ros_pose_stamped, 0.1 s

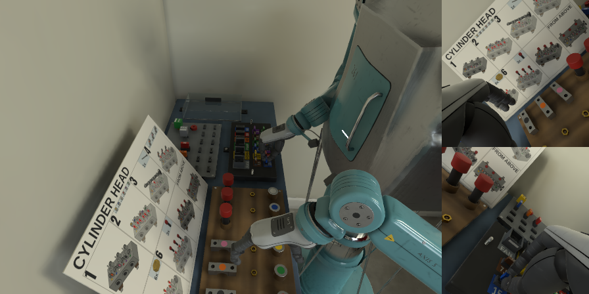R 278 -130 40, 10 -1 -100, 99 -10 10, 0, tips 15 39 124, 16 53 126, 7 45 63. L 305 274 148, -3 0 -100, -100 0 3, 96, tips 15 12 123, 21 -106 124, 4 -106 125. Base. Camera 374 547 647, 6 -76 -64, -100 -8 0
right_pose: {position: {x: 0.2775, y: -0.1304, z: 0.0401}, orientation: {x: 0.741, y: 0.670, z: 0.033, w: 0.035}}
right_gripper: {position: 0.0000}
right_thumb: {thumb_x: 0.0154, thumb_y: 0.0386, thumb_z: 0.1241}
right_index: {index_x: 0.0163, index_y: 0.0531, index_z: 0.1257}
right_middle: {middle_x: 0.0067, middle_y: 0.0451, middle_z: 0.0629}
left_pose: {position: {x: 0.3054, y: 0.2742, z: 0.1475}, orientation: {x: 0.707, y: -0.707, z: -0.010, w: 0.010}}
left_gripper: {position: 0.0960}
left_thumb: {thumb_x: 0.0151, thumb_y: 0.0120, thumb_z: 0.1231}
left_index: {index_x: 0.0212, index_y: -0.1057, index_z: 0.1242}
left_middle: {middle_x: 0.0041, middle_y: -0.1062, middle_z: 0.1253}
base: {forward: 0.0000, left: 0.0000, turn_left: 0.000}

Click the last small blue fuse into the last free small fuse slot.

right_pose: {position: {x: 0.2774, y: -0.1306, z: 0.0362}, orientation: {x: 0.741, y: 0.670, z: 0.032, w: 0.035}}
right_thumb: {thumb_x: 0.0177, thumb_y: 0.0524, thumb_z: 0.1193}
right_index: {index_x: 0.0185, index_y: 0.0386, index_z: 0.1201}
right_middle: {middle_x: 0.0067, middle_y: 0.0452, middle_z: 0.0629}
left_pose: {position: {x: 0.3058, y: 0.2742, z: 0.1473}, orientation: {x: 0.707, y: -0.707, z: -0.010, w: 0.010}}
base: {forward: 0.0000, left: 0.0001, turn_left: 0.000}
